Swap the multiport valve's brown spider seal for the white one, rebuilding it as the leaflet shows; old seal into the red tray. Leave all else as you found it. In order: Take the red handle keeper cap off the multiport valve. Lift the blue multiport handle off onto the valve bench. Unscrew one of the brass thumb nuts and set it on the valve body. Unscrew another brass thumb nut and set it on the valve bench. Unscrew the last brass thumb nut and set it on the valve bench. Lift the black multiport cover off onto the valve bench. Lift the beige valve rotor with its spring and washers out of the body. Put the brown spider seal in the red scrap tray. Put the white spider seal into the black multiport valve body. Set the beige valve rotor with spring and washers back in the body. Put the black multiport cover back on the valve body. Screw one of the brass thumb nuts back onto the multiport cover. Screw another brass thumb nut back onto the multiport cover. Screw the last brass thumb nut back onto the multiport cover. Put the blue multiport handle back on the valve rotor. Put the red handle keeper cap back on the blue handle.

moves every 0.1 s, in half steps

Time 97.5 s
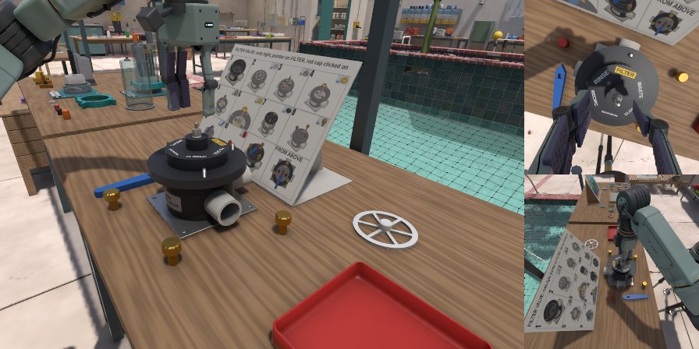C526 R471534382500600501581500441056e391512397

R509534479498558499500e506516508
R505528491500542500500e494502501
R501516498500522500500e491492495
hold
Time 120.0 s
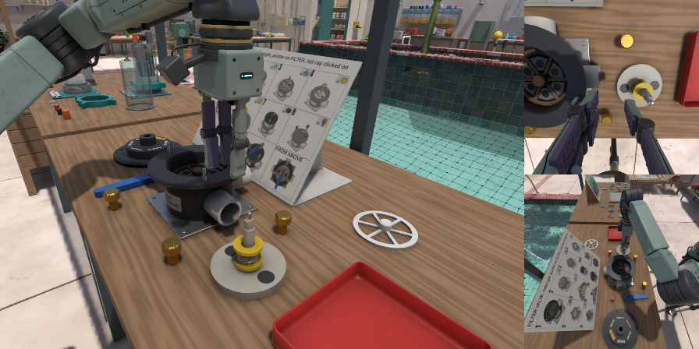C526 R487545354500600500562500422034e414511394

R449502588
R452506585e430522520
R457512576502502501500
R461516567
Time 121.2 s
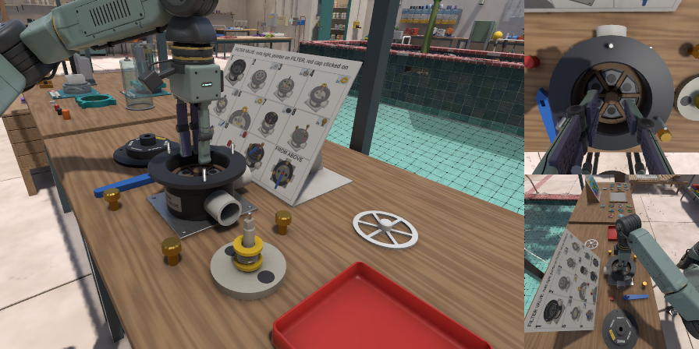C526 R472553380500600500562500421034e388519400

R500518500
R500536500
R500538500
R500530500498502499483
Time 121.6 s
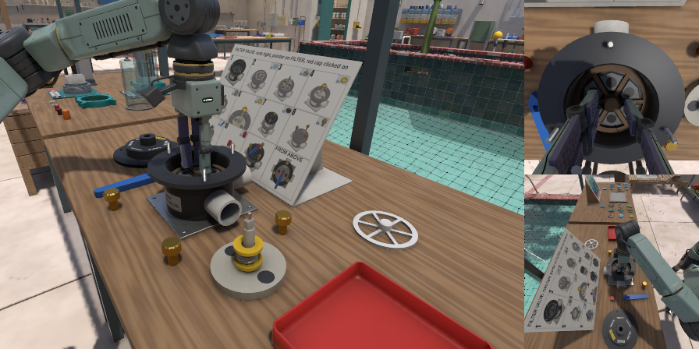C526 R472560380499600500561500421034e388521401

R500516500
R500504500500498500500
hold
hold
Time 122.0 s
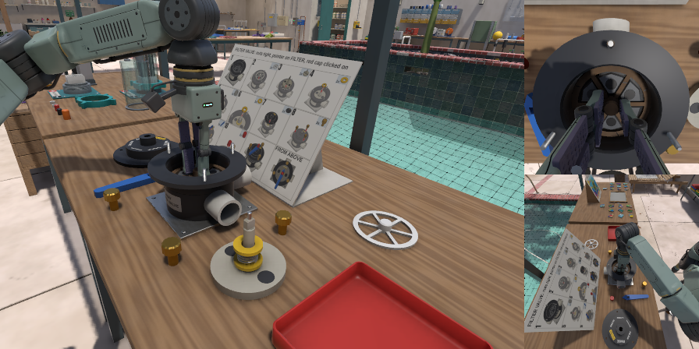C526 R472561380500600500562500421020e387523401

hold
hold
R500500500500500500496
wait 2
R500480500
R500458500
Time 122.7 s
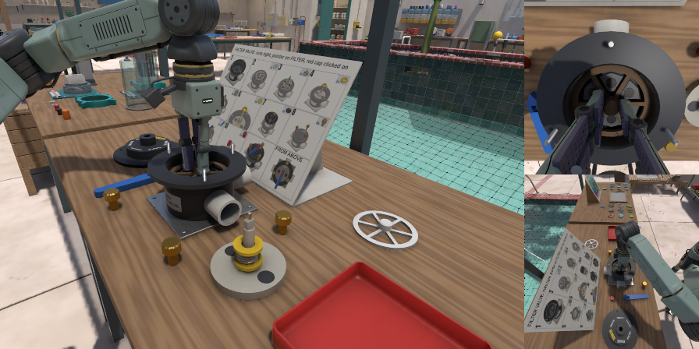C526 R472558380500600500562500421020e388522401

R503440497
R506430492
R518436478
R532448461e541458482
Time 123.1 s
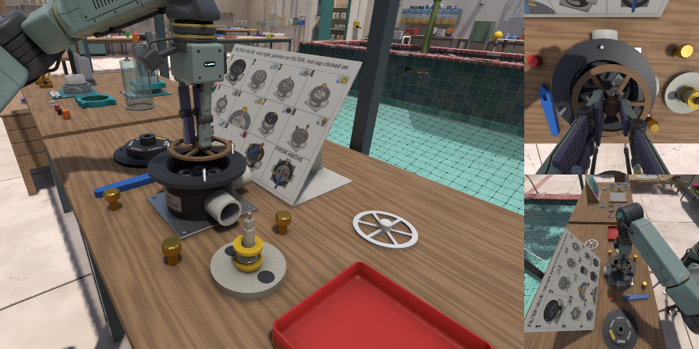C526 R475544376500600500562500421020e392515398

R548464444
R560476430
R563490422
R564500421
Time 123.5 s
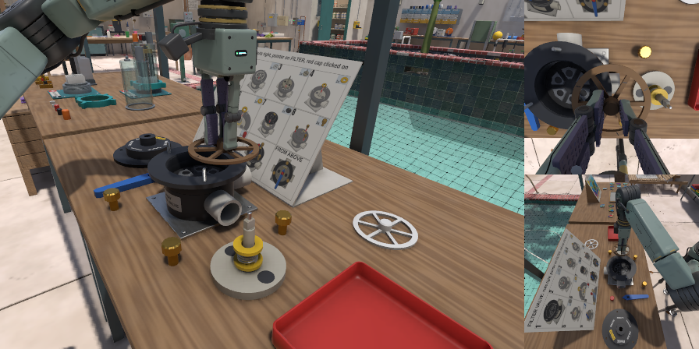C526 R488540361499600500562501421020e406508394

R563508425e580498480
R566514422e589512482
R565518424e584510476
R562520424
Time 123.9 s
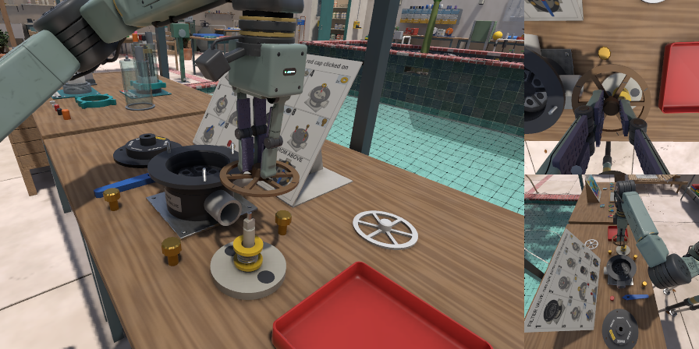C526 R502543344499600500562500421020e425508388

R562524424
R561526426
R562530427
R563532425
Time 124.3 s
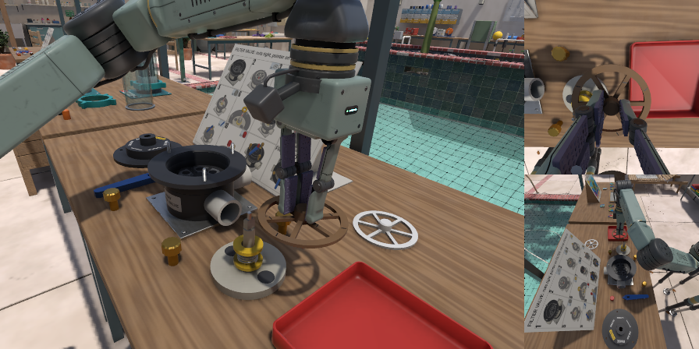C526 R515549327499600500562500421020e442509379

R562536427
R557536430
R549536439
R546536447
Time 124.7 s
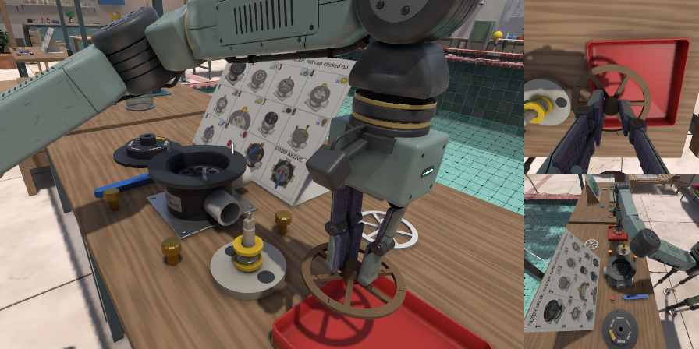C526 R527557313499600500562500421020e456512368

R537534458
R528532469
R518528478
R511524486
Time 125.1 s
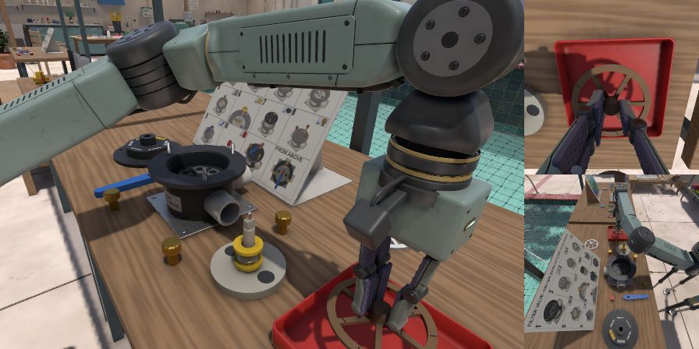C526 R533564306500600500562500421020e463516362

R505512494
hold
R499500502
hold
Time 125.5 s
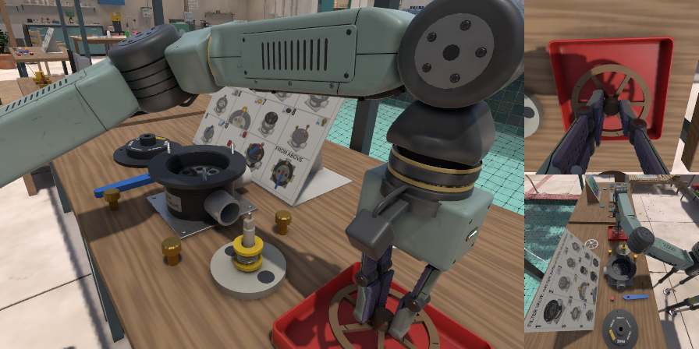C526 R533565306500600500562500421020e463517362

R500502500499500502500
R503514500
R503528500499500502500e504506501
R502536501
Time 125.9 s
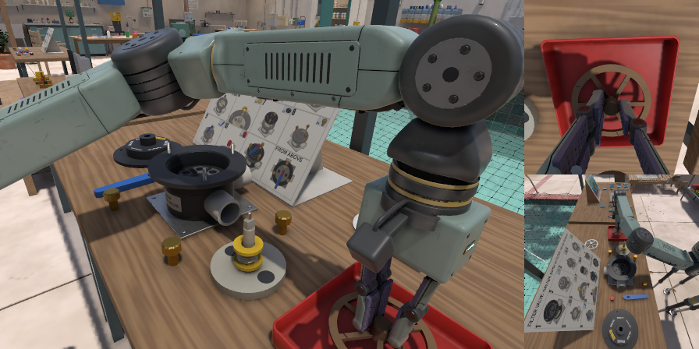C526 R534568306499600499562500421020e464518362

R500534500
R500528500
R500520500
R499510502
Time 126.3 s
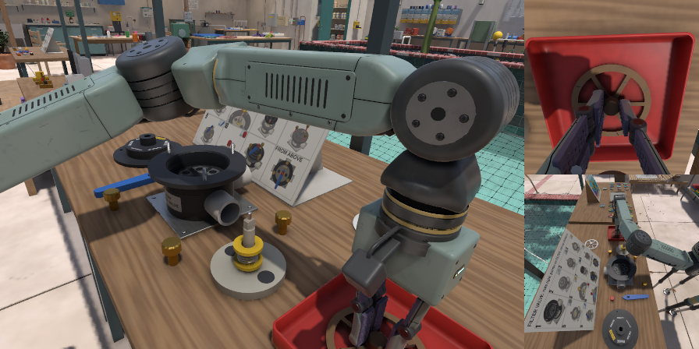C526 R534575306499600499562500421020e464520363

R500502500500500500515
hold
hold
hold
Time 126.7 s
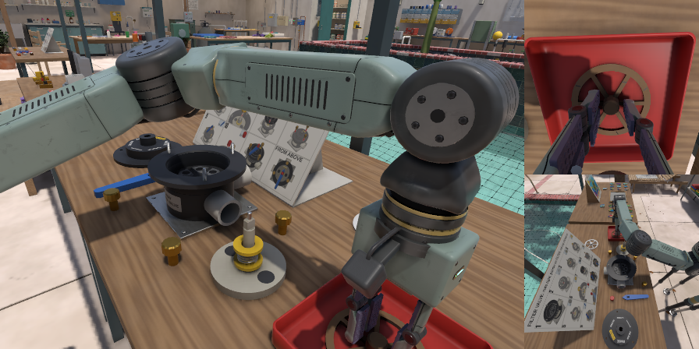C526 R534575306499600499562500421035e464521363

hold
hold
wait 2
R500480500
R500462503
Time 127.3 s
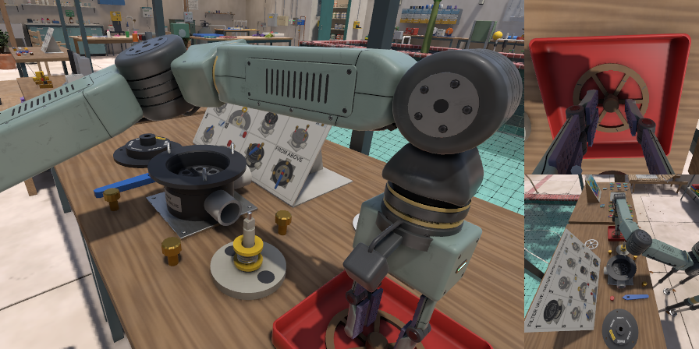C526 R534572306499600499562500421035e464520363

R504458514
R513462531500502500500
R521472553500506500500
R526482570500506500500
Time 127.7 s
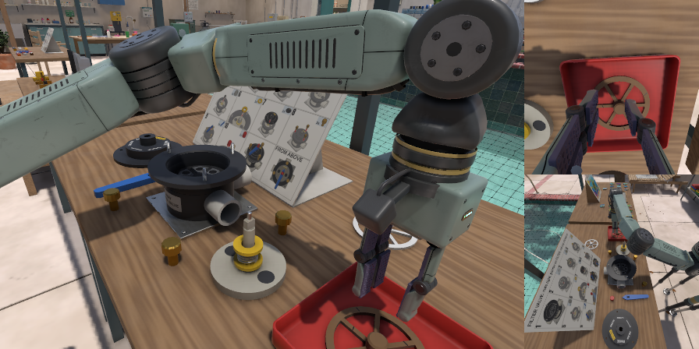C526 R537564314499600499560500420035e463517363

R533488583502506501500
R536492591503508500500
R537496594501508498500
R537498594501508498500
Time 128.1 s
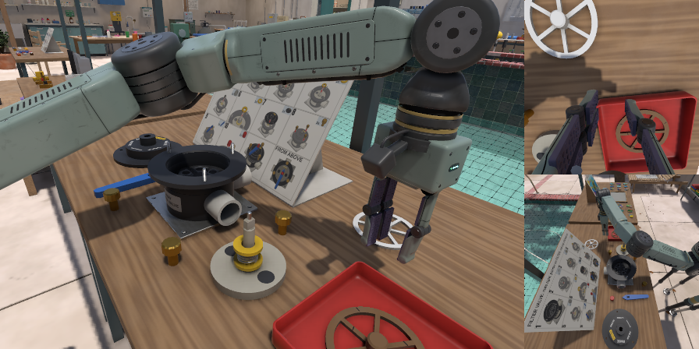C526 R545563335499600499555500417035e462519365

R536502591501508498500
R535506587501508498500
R531508582501506498500
R529510572501506498500
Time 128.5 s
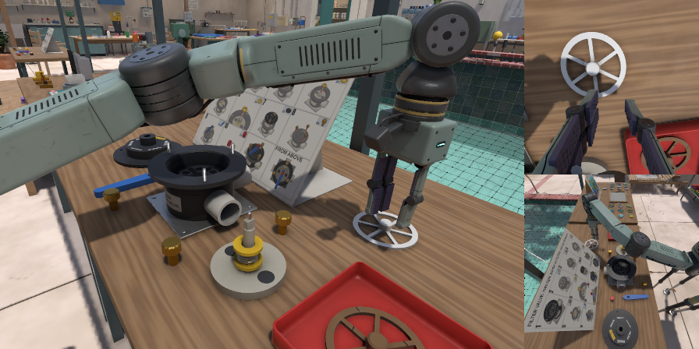C526 R552564354499600499551500414035e464522364

R526512557
R519514546501504498500
R513518534
R509518520501502498500
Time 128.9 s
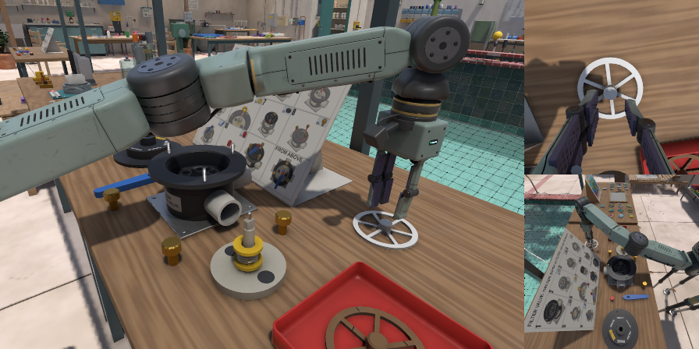C526 R556567363500600499548499412035e468525361

R506510508
hold
R500500500
hold
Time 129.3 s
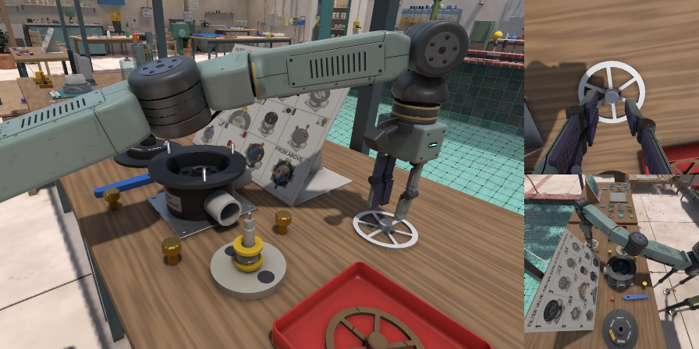C526 R556568363500600500548500412035e468526361

R500502500
R502512501
R503522500
R503528500
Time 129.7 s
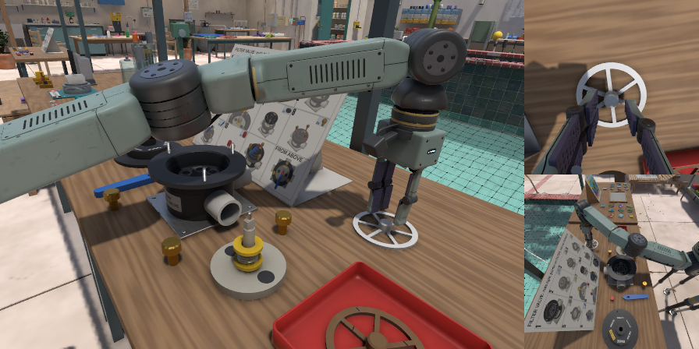C526 R557572363500600500548500412035e468527362

R500528500
R499524502500502500500
R500518500500502500482
R500510497
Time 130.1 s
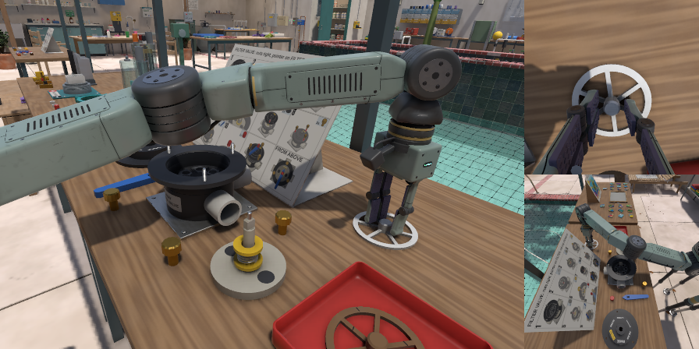C526 R557576363500600500547500412031e467530364

hold
R500500500500498500500
hold
hold
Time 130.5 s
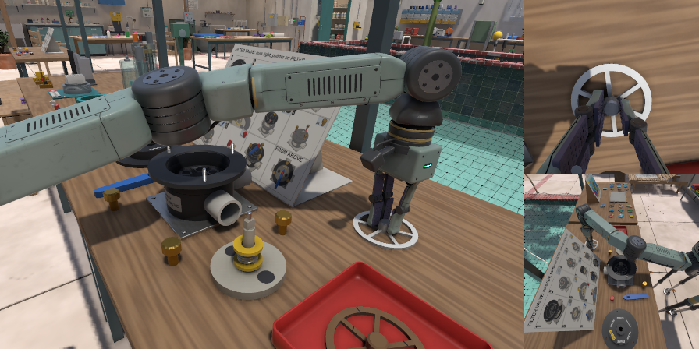C526 R556576363500600500548500412020e467530364

R496480499500498500496
R487460497
R462448493500492500500
R439450489500488500500
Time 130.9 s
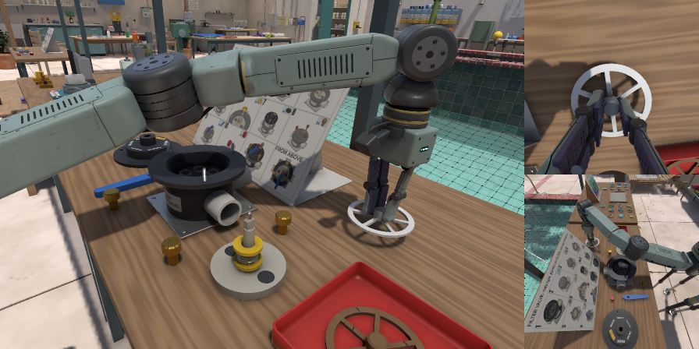C526 R551568362500600500552500414020e464526367

R422450488500486500500
R411448489499484502500
R405450493497482503500e421456549
R400452499497482503500
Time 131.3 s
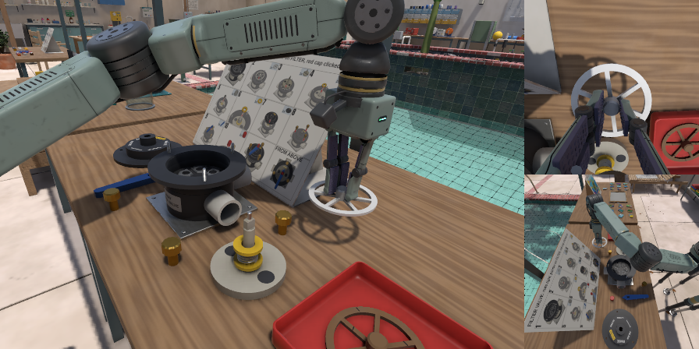C526 R531557360501600500562500421020e448517380

R399454503499482502500
R401458507499482502500
R401460515499482504500
R401462520499482504500
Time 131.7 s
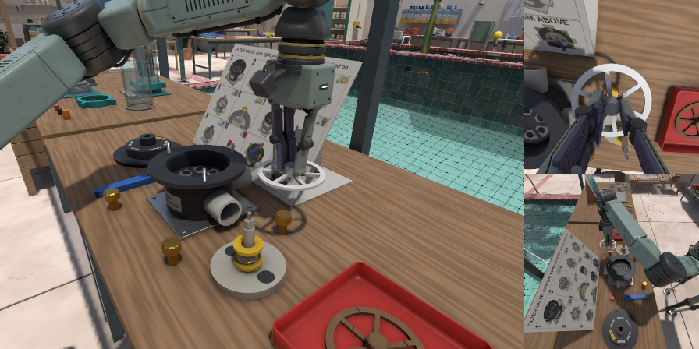C526 R510548362500600500572500430020e428509388

R399466526499482502500e415504534
R398470533499482502500e414514536
R402478541497484503500e409508526
R406486542497484503500
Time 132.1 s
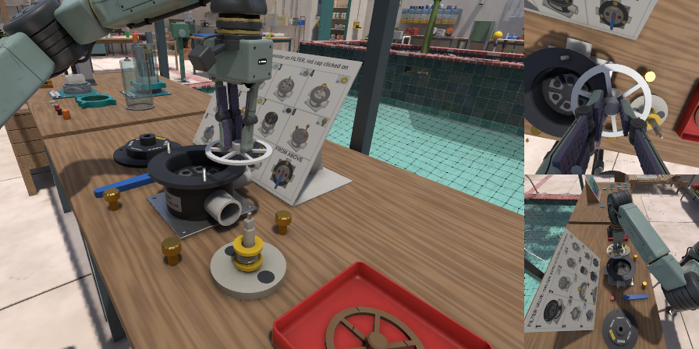C526 R489543370500600500580500440020e409510394

R412498545499484502500
R425510545500486503500
R444524537500488503500
R463534527499490502500
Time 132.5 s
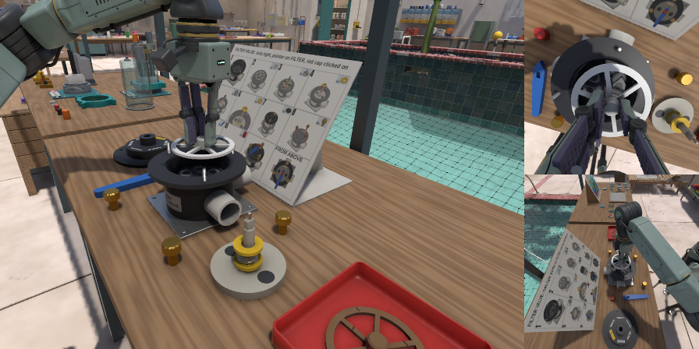C526 R474546378499600500586500448020e392513397

R477536515500492500500
R491528505500494500500
R499516502
hold
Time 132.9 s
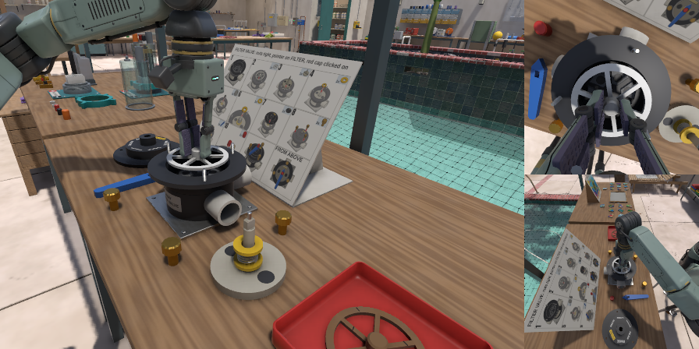C526 R472551380499600499587500451020e388516398

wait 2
R500500500
R500502500
R500506500
R500510500
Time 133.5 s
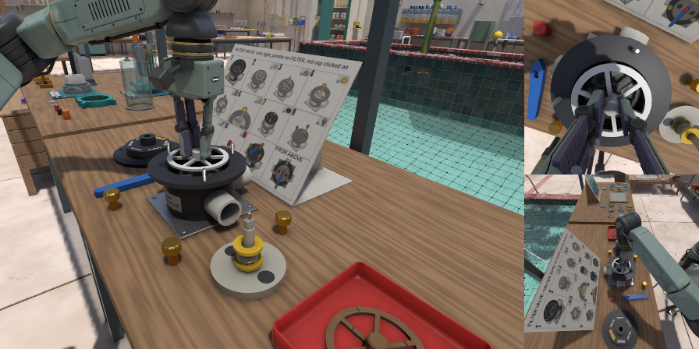C526 R472552380499600499587500451020e388516399

R499510502
R499510502
R500510500
R501512498
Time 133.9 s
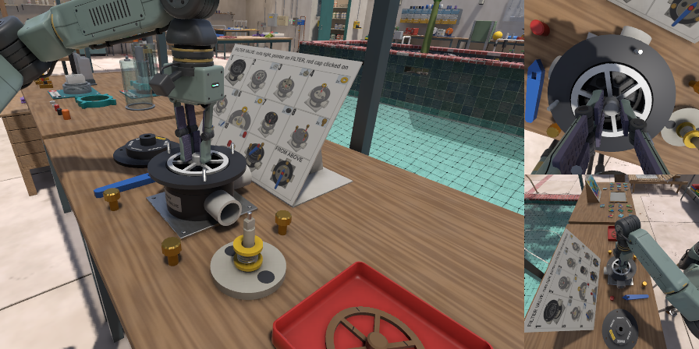C526 R472554380499600499587500451020e388517399

R501512498
R500510500
R500510500
R500510500
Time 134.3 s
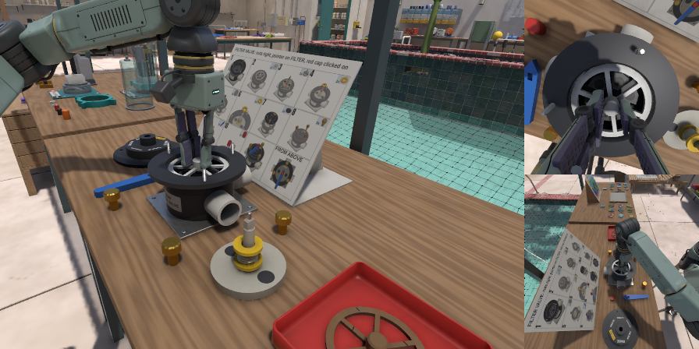C526 R472557380499600499587500451020e387519400

R500510500
R500510500
R500510500
R500510500
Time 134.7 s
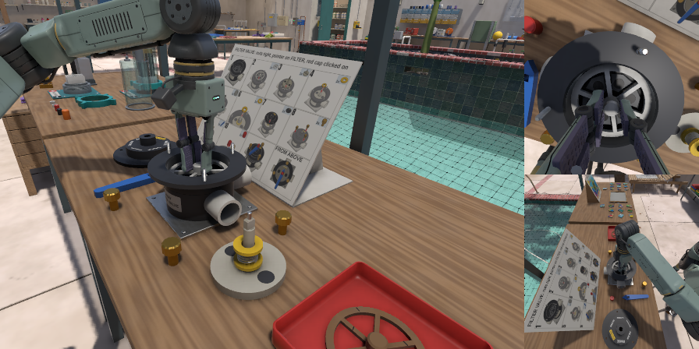C526 R472559380499600499587500451020e387520400

R498512499
R498512499
R500508500
hold
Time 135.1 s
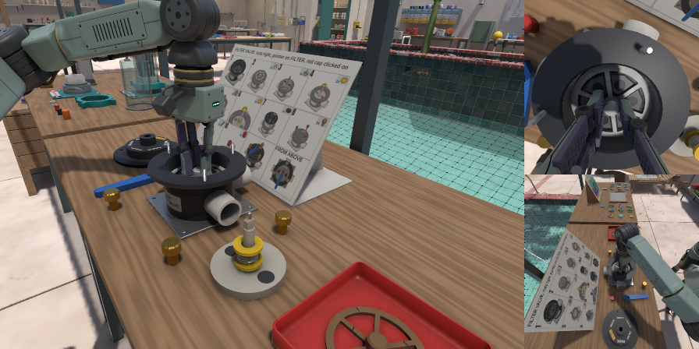C526 R472561380499600499587500451020e387521400

hold
R500500500500500500515
hold
hold
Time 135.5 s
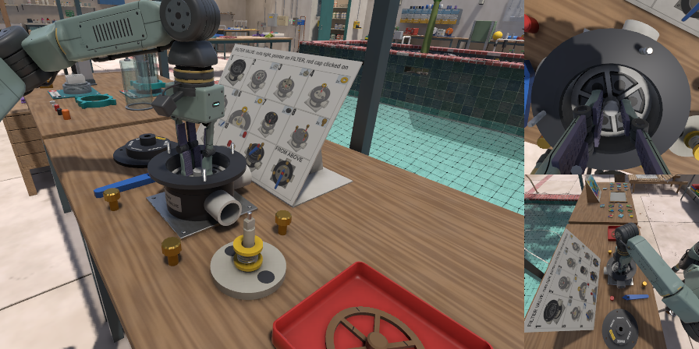C526 R472561380499600499587500451026e387521400

hold
hold
hold
R500498500
R500480500
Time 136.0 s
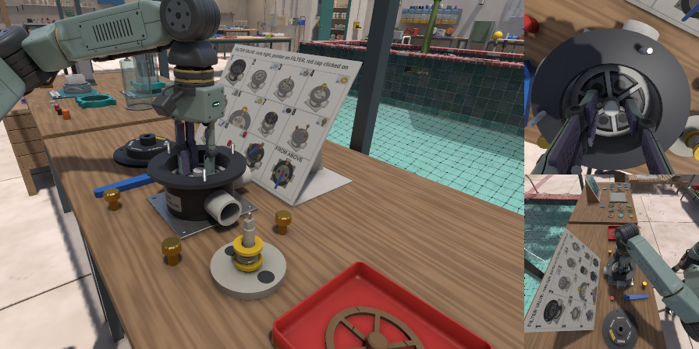C526 R472561380499600499587500451035e387521400

R500458500e503474490
R503446493500502500500
R510442482500504500500
R523454462500508500500
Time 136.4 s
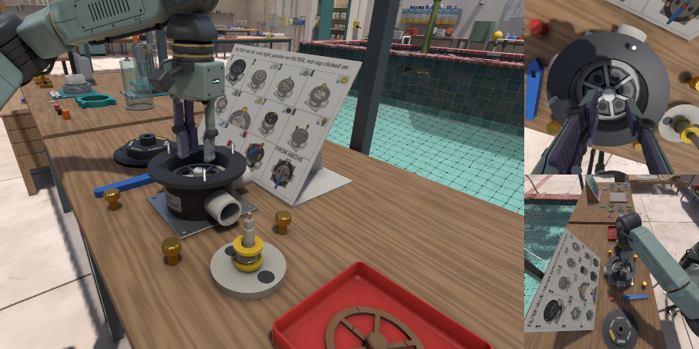C526 R473551378499600499587500450035e389515398

R535464441500512500500
R543478424502514501500
R549486414500516500500
R552494411501516498500e572474478
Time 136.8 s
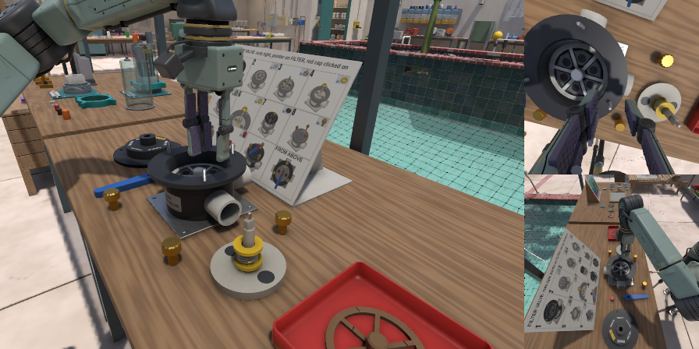C526 R482545362499600500581501441035e403510395

R552498411501516498500e575480478
R546504419498514499500e580508487
R540510429498512499500e577522491
R535514441498512499500
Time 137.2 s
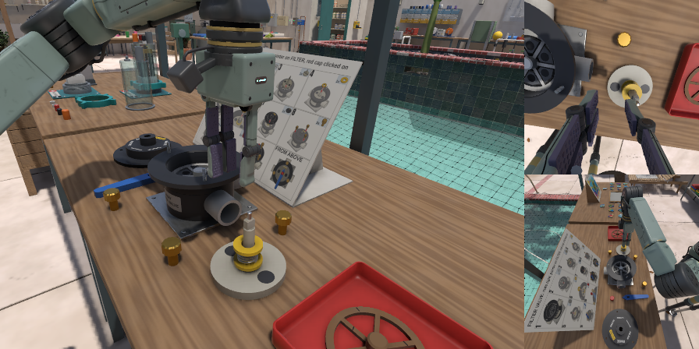C526 R492546344499600500574501433035e420509391

R528516453500510500500
R519520467500506500500
R512520479500504497500
R505512491
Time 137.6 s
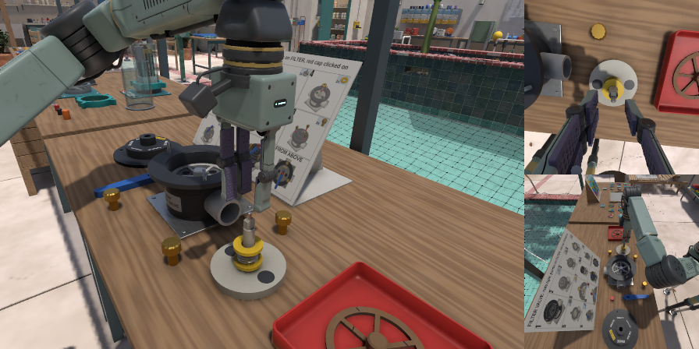C526 R497550336500600500570501429035e427510389

hold
hold
R500520500
R502540501
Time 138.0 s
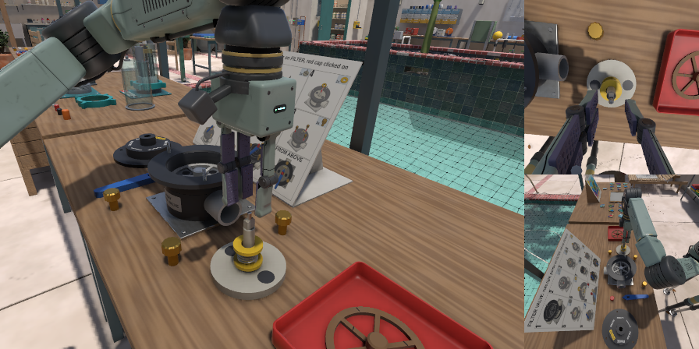C526 R497552336500600500570500429035e427511390

R502550501
R500550500
R498542499500502500500
R500530500500502500473
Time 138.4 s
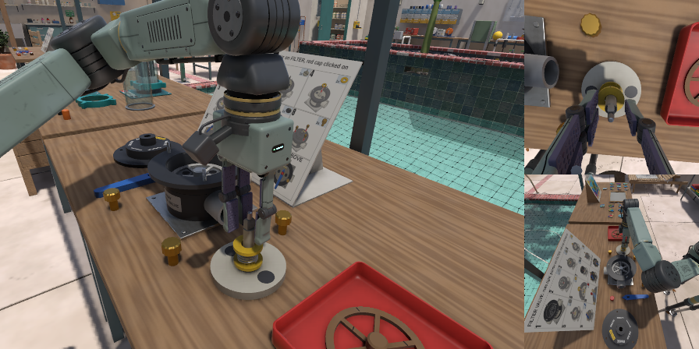C526 R497562336500600500570500428035e428516392

R500516500
R500504500500498500500
hold
hold
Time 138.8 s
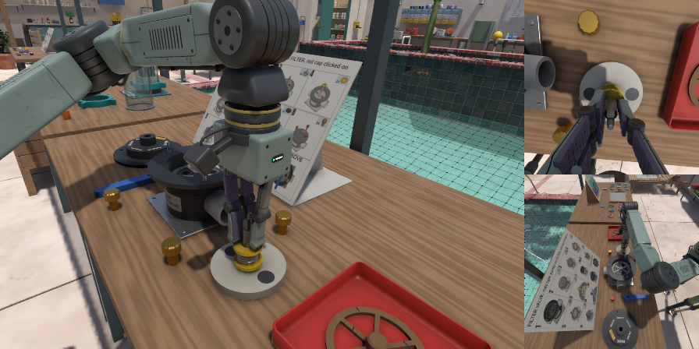C526 R497564336500600500570500429015e428517392

hold
R502480501
R502456504
R501436514500502500500
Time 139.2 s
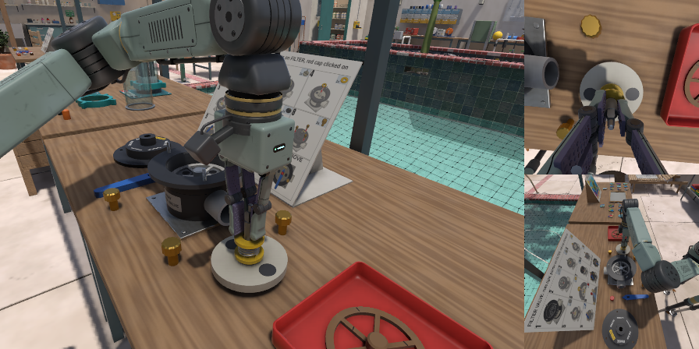C526 R497560337500600500570500429014e428515391

R501426527500504500500
R503418547500504500500
R501422562500504500500
R493432575500504500500e472482500
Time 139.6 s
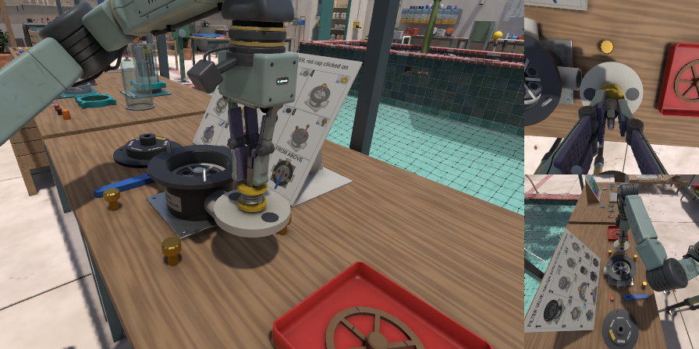C526 R498543346500600500568500427014e425511390

R486440581502504501500e466484503
R475448585502504501500e461492510
R462458585500504500500e452500515
R447472578500504500500e441506519
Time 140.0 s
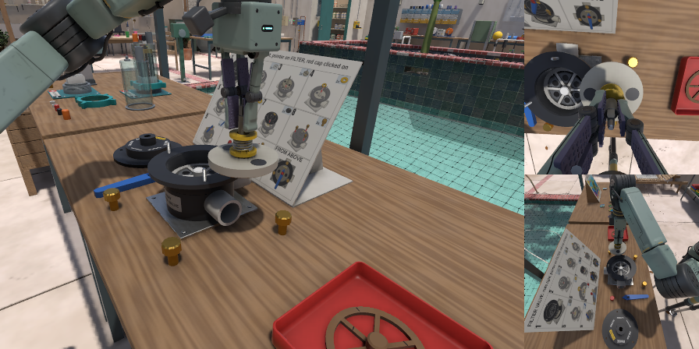C526 R492532364500600500566500425014e416509392

R435484571502504501500e432508520
R432500555502504501500e431512519
R435514542e429512514
R448526530500502500500e434506508
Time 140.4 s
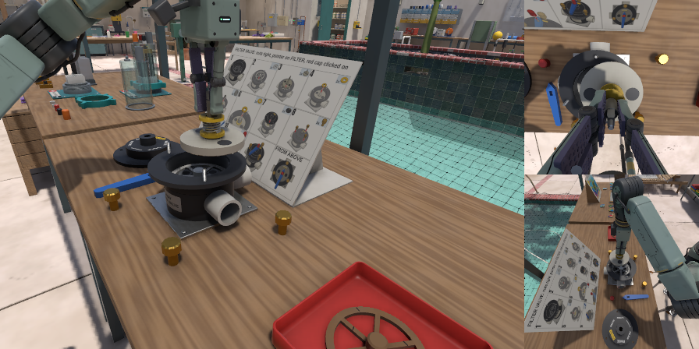C526 R478531377500600500564500423014e400512396

R462532518500502500500e443498500
R478532508500502503500e464500499
R489526504
R499514502500502500500
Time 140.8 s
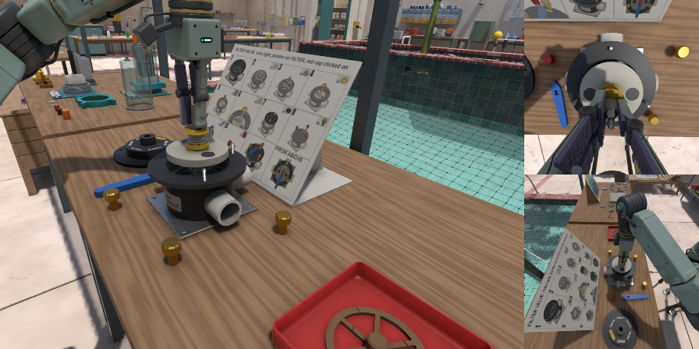C526 R472538380499600501563501422014e392512397

R500504500
hold
hold
R500500500
